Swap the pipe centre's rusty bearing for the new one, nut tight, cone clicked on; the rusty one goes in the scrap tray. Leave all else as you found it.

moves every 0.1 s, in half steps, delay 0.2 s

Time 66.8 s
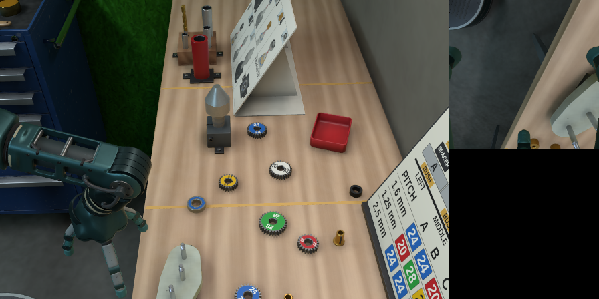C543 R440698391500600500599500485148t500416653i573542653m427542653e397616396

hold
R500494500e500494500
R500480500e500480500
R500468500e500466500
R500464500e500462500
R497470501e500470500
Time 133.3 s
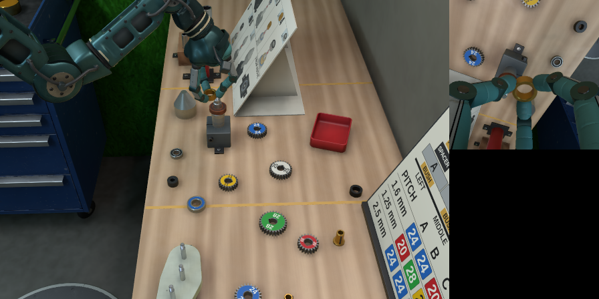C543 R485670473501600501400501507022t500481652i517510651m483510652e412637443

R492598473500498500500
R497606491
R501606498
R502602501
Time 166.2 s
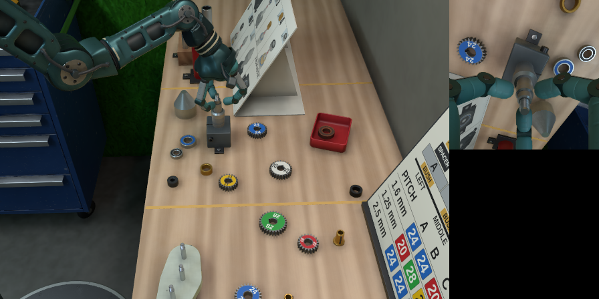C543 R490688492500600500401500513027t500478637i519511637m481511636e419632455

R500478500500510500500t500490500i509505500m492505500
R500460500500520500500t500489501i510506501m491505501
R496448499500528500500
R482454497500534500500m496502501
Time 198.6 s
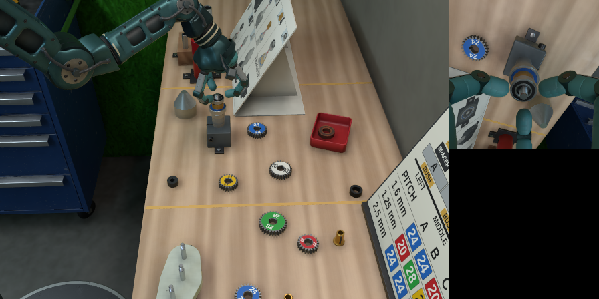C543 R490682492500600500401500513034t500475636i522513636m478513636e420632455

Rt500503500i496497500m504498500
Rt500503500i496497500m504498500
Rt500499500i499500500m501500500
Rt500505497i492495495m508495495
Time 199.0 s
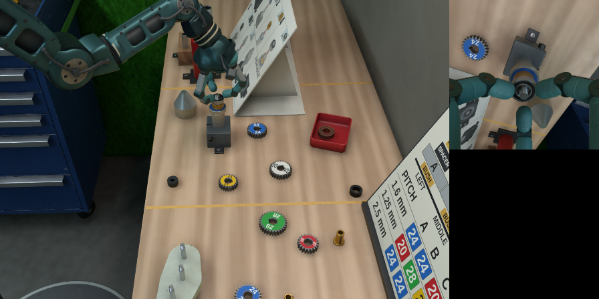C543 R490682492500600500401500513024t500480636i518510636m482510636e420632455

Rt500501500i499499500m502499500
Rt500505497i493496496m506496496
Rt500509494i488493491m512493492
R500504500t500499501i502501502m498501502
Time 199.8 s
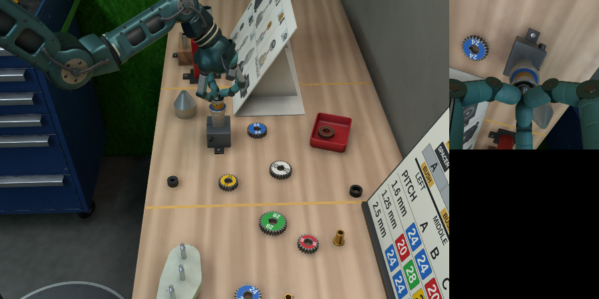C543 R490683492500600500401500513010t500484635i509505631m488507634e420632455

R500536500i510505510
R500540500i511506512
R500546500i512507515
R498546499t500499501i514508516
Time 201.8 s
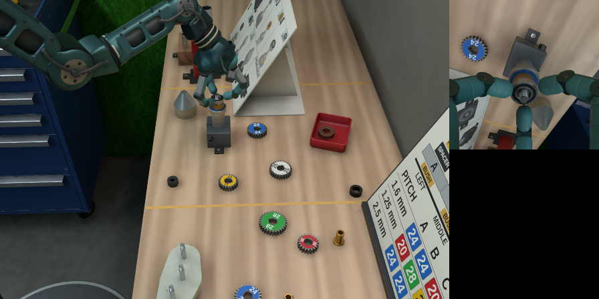C543 R490684492500600500401500513030t500478637i522513639m481511637e420632455

Rt500510494i485492490m514492490
Rt500502500i500500499m501500500
Rt500501500i497499499m502499499
Rt500499502i500500502m500500502
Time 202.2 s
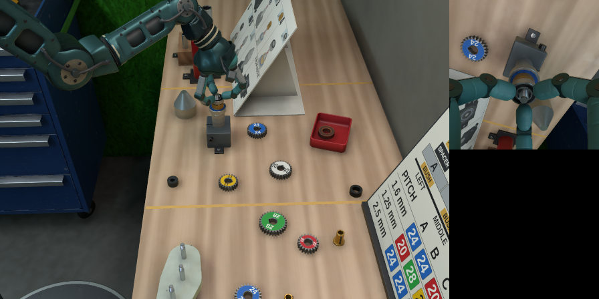C543 R490684492500600500401500513012t500484633i512507632m489507632e420632455

Ri499499501m501499501
Rt500507496i491495495m509495495
R501498498t500499502i503502503m497502503
hold
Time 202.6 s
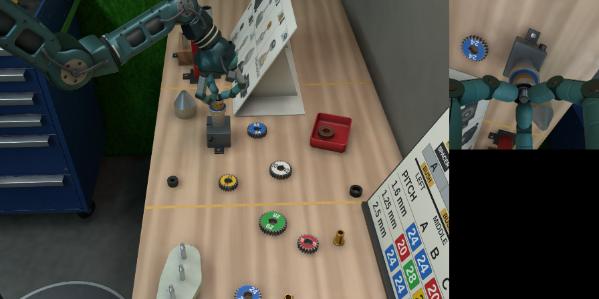C543 R490684492500600500401500513012t500484635i512507634m489507634e420632455

Ri506504504m493504504
Rt500498501i503502502m496502502
Rm499501500
hold
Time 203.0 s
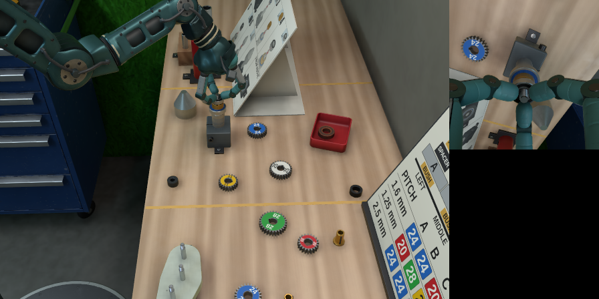C543 R490683492500600500401500513017t500483637i515508636m485508636e420632455

R499506502
R499514502
R500520500
R498526499i500500501
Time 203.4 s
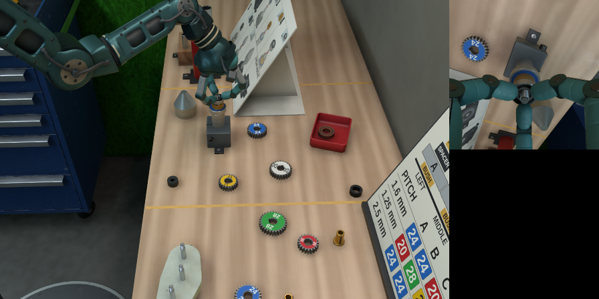C543 R490684492501600500401501513017t500483636i515509636m485509636e420632455

R498532499
R498536499t500498502m499500502
R498536499
Rt500502500i496498499m504498499
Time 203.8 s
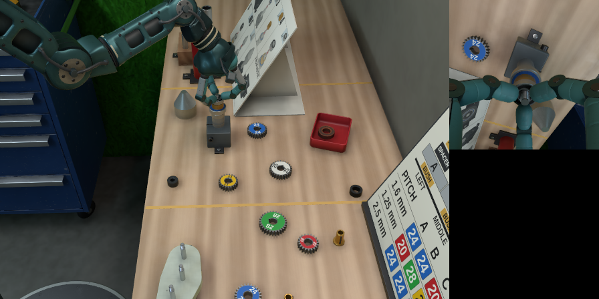C543 R490685492502600501401502513016t500484634i514508634m486508634e420632455

Rt500506498i492495496m508495496
Rt500509496i488493493m512493493
Rt500506498i492495496m508495496
Rt500501500i494497498m505497498
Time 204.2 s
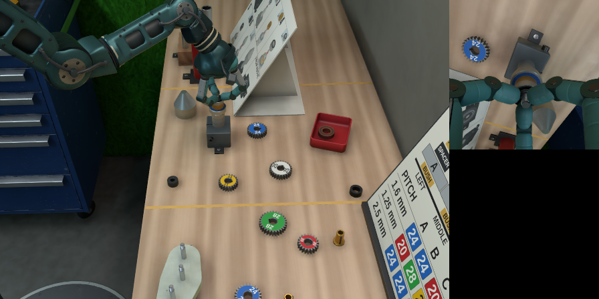C543 R491686492501600500401501513007t500489631i511506631m490506631e420632455

R498524499t500499501i497498500m503498500
R498514499i499499500m501499500
R498502499t500499500i500500501m499500500
R498500499t500499500i501501500
R498500499t500498500i502501500m498501500
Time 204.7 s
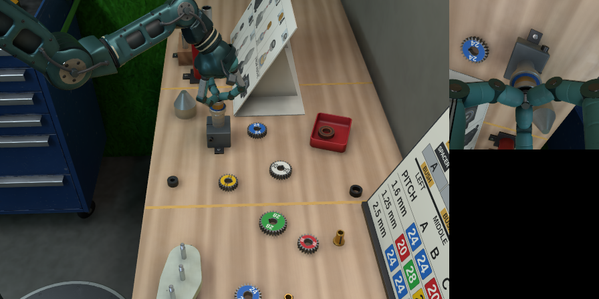C543 R491686492501600500401501513006t500490631i511506631m490506631e420632455

R498488499t500497500i503502500m497501500
R498474499t500491503i506504501m494504501
R497454498t500489503i508505503m491505503
R492440490t500489504i508504504m492505504
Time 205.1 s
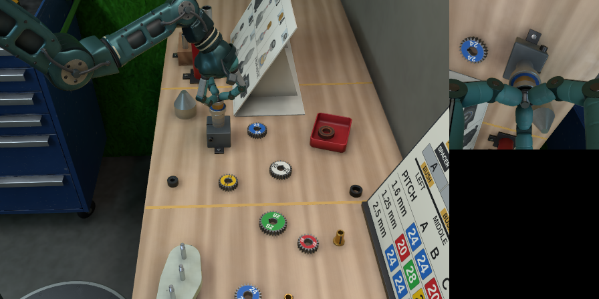C543 R490684492500600500401500513011t500487631i513508631m488507631e420632455

R476450464
R457472436t500496502i503502503m497502503
R445490418
R441498413m498501501
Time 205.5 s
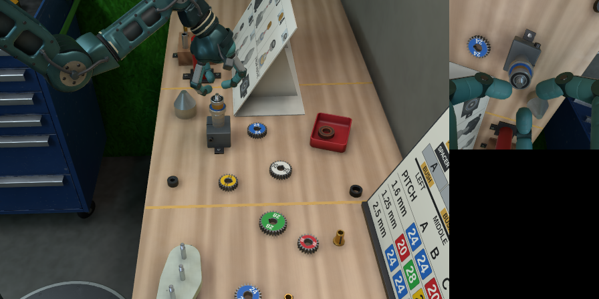C543 R487673487500600500401500513032t500475636i521512635m479512635e416635451

R441512413i501501500
R445524418
R450544424
R456560433
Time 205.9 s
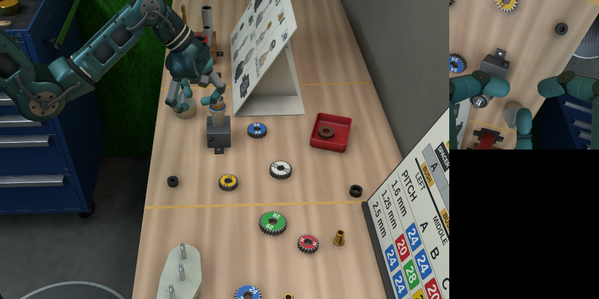C543 R474674468501600500401501513035t500474636i522513636m477513636e402643438

R463578448
R475590463
R485592480
R492584490
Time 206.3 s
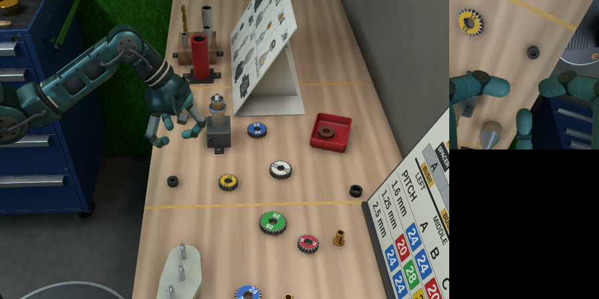C543 R465688455500600500401500513036t500474636i523513636m477513636e388646430

R498562496
R500538500
R500516500
R500504500
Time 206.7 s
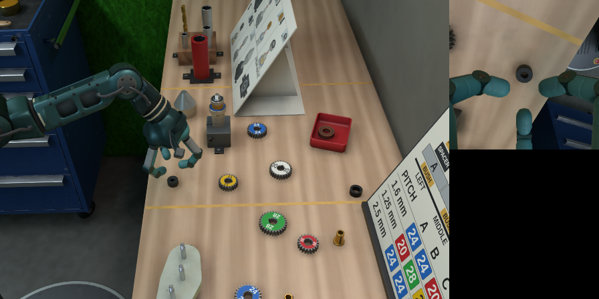C543 R464704453500600500401500513036t500474636i523513636m477513636e386646429

hold
hold
hold
hold
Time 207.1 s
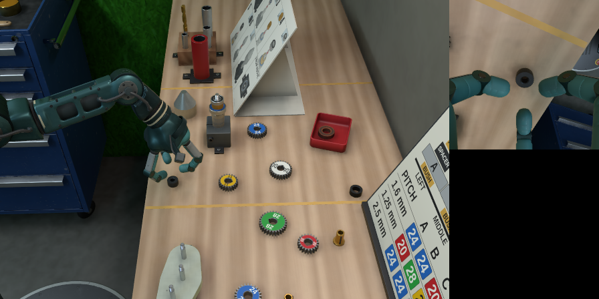C543 R464705453500600500401500513036t500474636i523513636m477513636e386646429

R502498501
hold
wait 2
R500508500
R498518499
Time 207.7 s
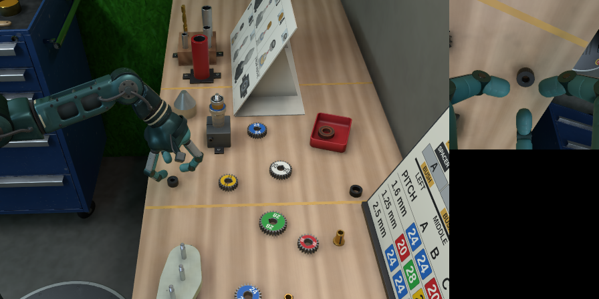C543 R464705453500600500401500513036t500474636i523513636m477513636e386646429

R497532501
R497542501
R500538500
R500530500
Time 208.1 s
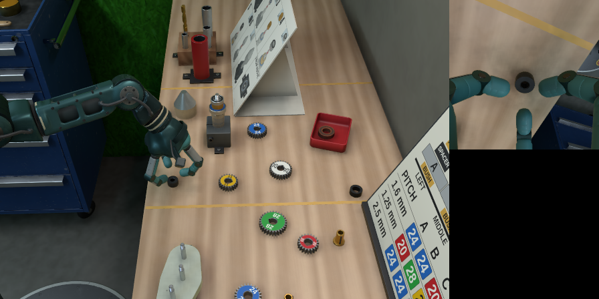C543 R463711453500600500401500513036t500474636i523513636m477513636e386646429

R500524500
R500520500
R500510500
hold
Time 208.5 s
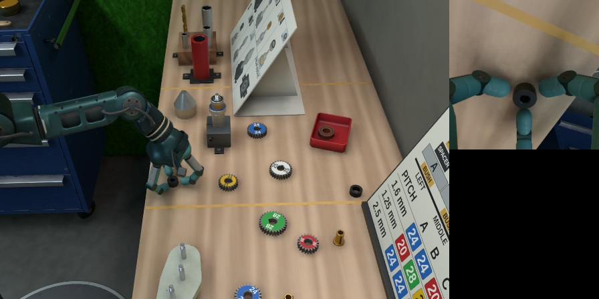C543 R464717453500600500401500513036t500474636i523513636m477513636e387646430

hold
hold
hold
R498500499
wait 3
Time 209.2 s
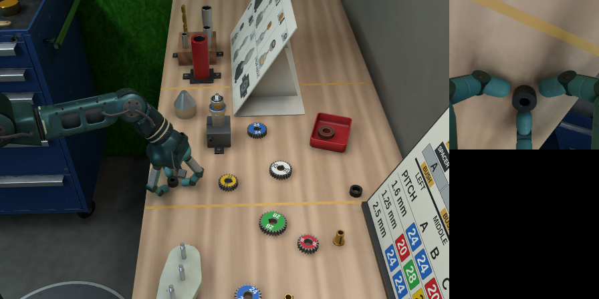C543 R463717453500600500401500513036t500474636i523513636m477513636e387646429

Rt500505500i496498500m504498500
hold
Rt500505500i496498500m504498500
Rt500503500i496498500m504498500
Rt500503500i496498500m504498500
Rt500503500i496498500m504498500
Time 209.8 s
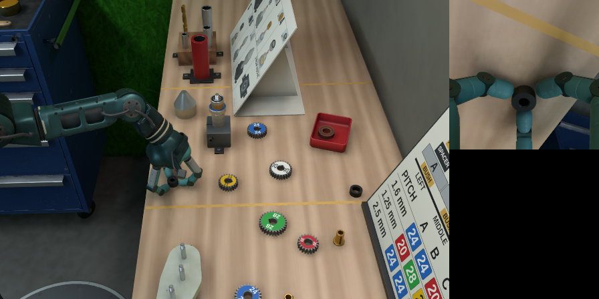C543 R463717453500600500401500513027t500479636i519511636m481511636e387646429

Rt500499500i499500500m501500500
R500502500t500502498i495497497m505497497
Rt500505495i491495493m509495493
Rt500508494i488493491m512493491
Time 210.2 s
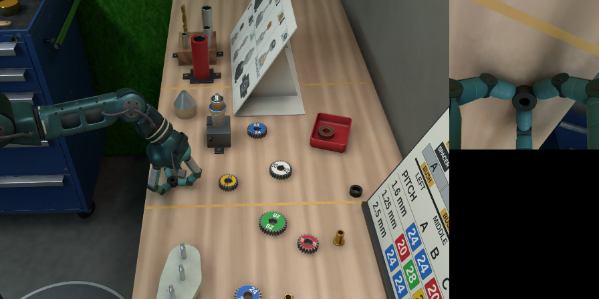C543 R463717453500600500401500513023t500480637i517510637m482510637e387646429

R500494500i490494493m511494493
R500482500t500507496
R500464500
R500442500
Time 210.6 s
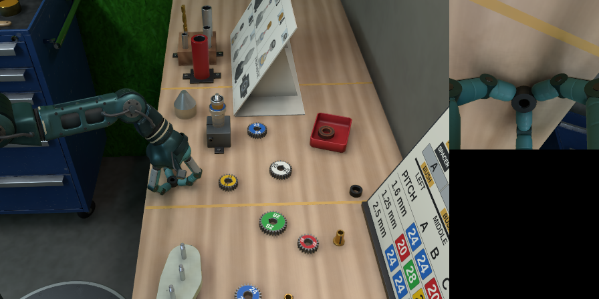C543 R463716453500600500401500513021t500481635i516509635m484509635e386646429

R500422500
R502408501502498501500
R506402509500496500500
R514402519499492502500
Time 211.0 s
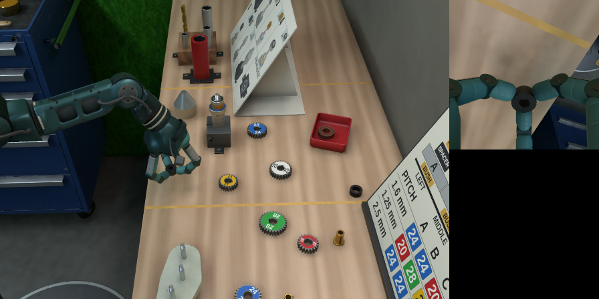C543 R463703453500600500401500513021t500481635i516509635m484509635e385646429

R524412536499488502500
R538428553500482500500
R549448570500476500500
R555468579501472503500
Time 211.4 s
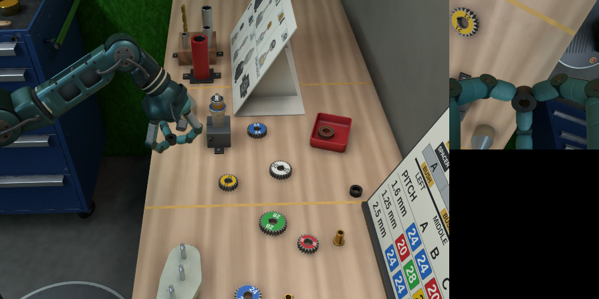C543 R467683459501600500400501506021t500481635i516509635m484509635e394645434

R557484583501470503500
R557494583500470500500
R553498581501472498500
R551500574501474498500
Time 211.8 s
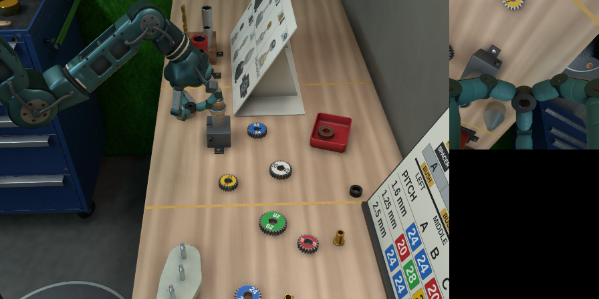C543 R479677476499600500401499485021t500481635i516509635m484509635e409640443

R542500558501478498500
R527500538503486499500
R512500521503492499500
R504498508
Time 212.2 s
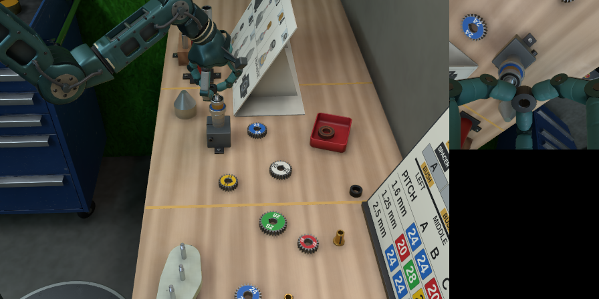C543 R489676490500600499406499467021t500481635i516509635m484509635e419634451

R500498500501500498500
Rt500506497i490493493m510493493
hold
R500506500
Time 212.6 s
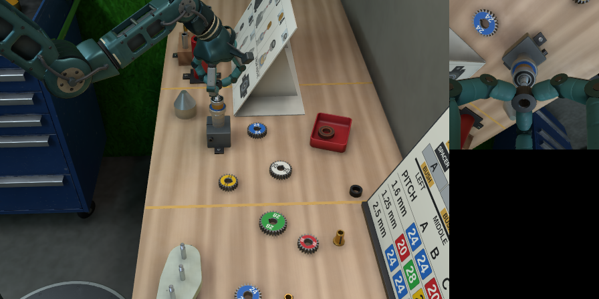C543 R490676492500600500406500465021t500481635i516509635m484509635e419634451

R500514500
R498520499
R498520499500498500500
R500520500
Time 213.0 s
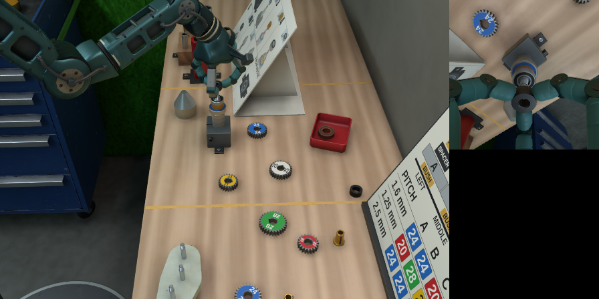C543 R490678492500600500406500465021t500481635i516509635m484509635e419634451

R502516501
R500512500
R500510500
R500508500
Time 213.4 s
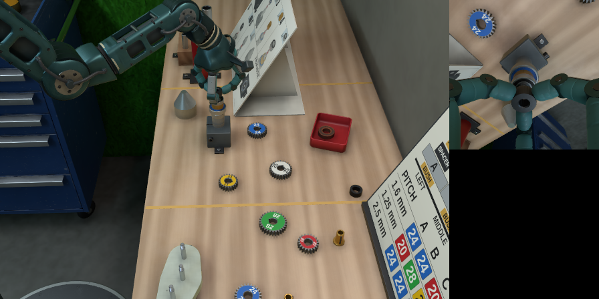C543 R490682492500600500407500464021t500481635i516509635m484509635e418634450

hold
hold
R500504500500504500500i490493493m510493493
R500504500500516500500i490493493m510493493
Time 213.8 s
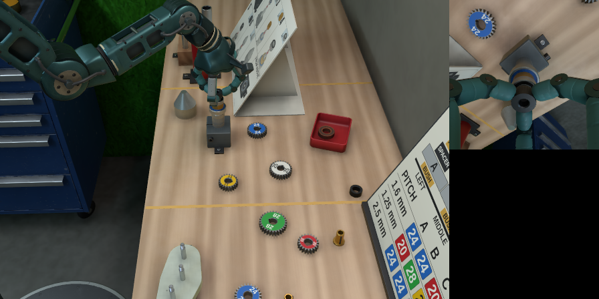C543 R490683492500600501407500464021t500481635i516509635m484509635e418634450

R498504499499550502500i490493493m510493493
R498504499499584502500i490493493m510493493
R500504500499602502500i491493493m510493493
R500504500498608499500i491493493m510493493
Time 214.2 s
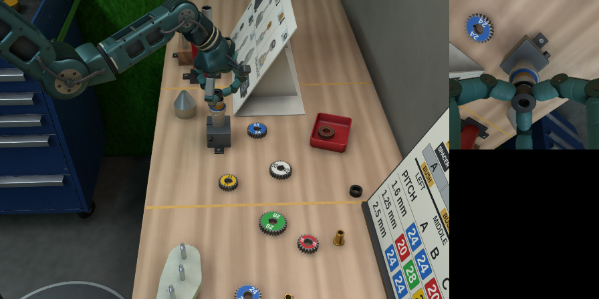C543 R490683492500600501401500489021t500481635i516509635m484509635e419633453

R500502500498608499500i491493493m510493493
R500502500499608502500i491493494m510493493
R500502500499608502500i491493494m510493493
R500502500498606499500i491493494m510493493
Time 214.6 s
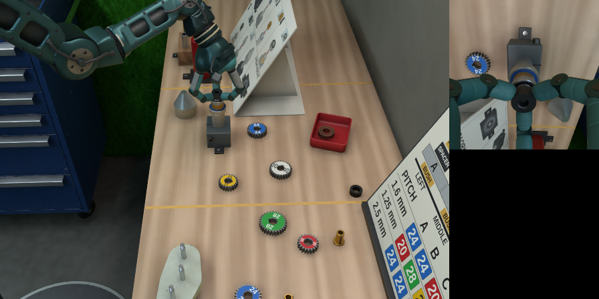C543 R490683492500600501422499562021t500481635i516509635m484509635e426625462

R500502500502606497500i491493493m510493493
R500502500505606496500i491493493m509493493
R500502500508606496500i491493494m510492493
R501500498511606495500i491493494m510492493
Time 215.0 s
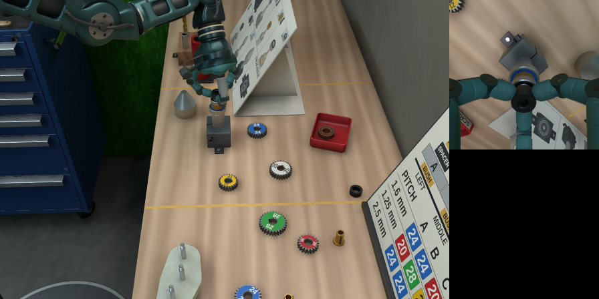C543 R490683492502600502489498599021t500481635i516509635m484509635e437610470

R501500498511606495500i491493494m510492493
R501500498512604496500i491492494m510492493
R500500500512604501500i491492494m510492493
R500500500511604505500i491492493m510492492
